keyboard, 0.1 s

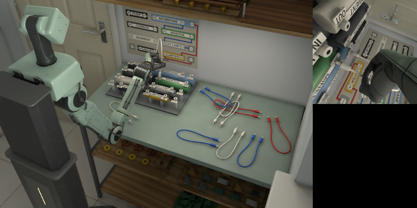R -7 1085 1645, 80 28 53, -55 0 83, 0, tips 23 47 128, 25 63 130, 8 54 76, -13 51 67. Base. Camera 1249, -3 65 76, 100 4 0

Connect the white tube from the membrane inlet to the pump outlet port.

> d1 f2
